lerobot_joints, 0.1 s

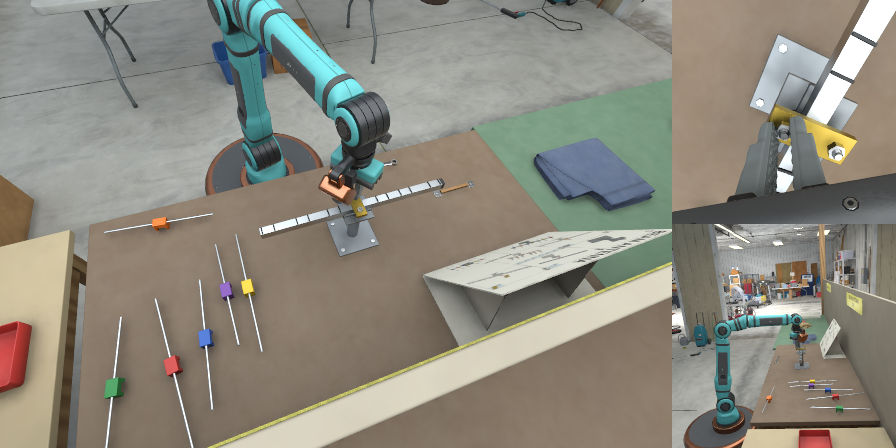R joints -9 2 92 0 86 68, 669 97 167, 0 0 -100, 86 51 0, 12. Camera 1066 -164 788, -46 25 -85, 44 90 3
{"j1.pos": -9.1, "j2.pos": 1.6, "j3.pos": 92.0, "j4.pos": 0.0, "j5.pos": 86.0, "j6.pos": 68.5, "grip.pos": 11}

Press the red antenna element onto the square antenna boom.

{"j1.pos": -9.1, "j2.pos": 1.7, "j3.pos": 92.0, "j4.pos": 0.0, "j5.pos": 86.1, "j6.pos": 76.5, "grip.pos": 0}
